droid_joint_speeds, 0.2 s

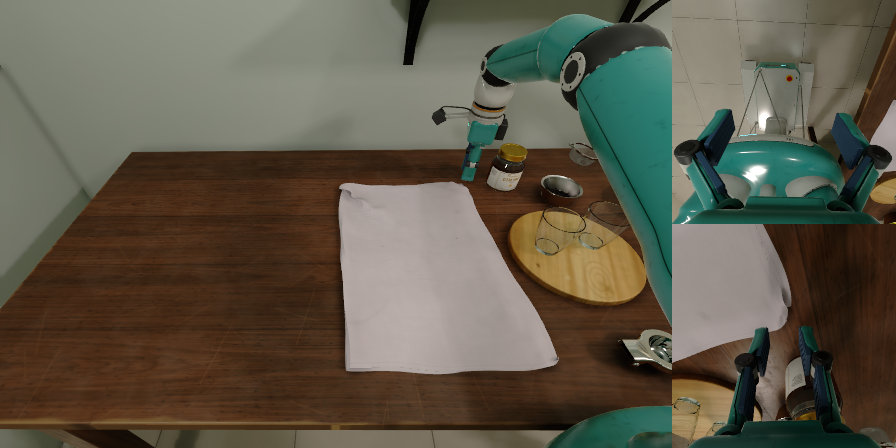R joints 91 45 49 0 66 -75, 54 -791 52, 0 0 -100, -27 -96 0, 31. L joints -37 36 91 -17 67 46, 437 -36 232, 0 0 -100, 0 -100 0, 96. Torso joints 503. Camera 357 -134 506, 1 -72 -69, -100 0 -1

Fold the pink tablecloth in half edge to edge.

[0.02, 0.08, 0.13, 0.01, -0.21, -0.50, 0.65, 0.00, 0.00, 0.00, 0.00, 0.00, 0.00, 0.00, 0.000]
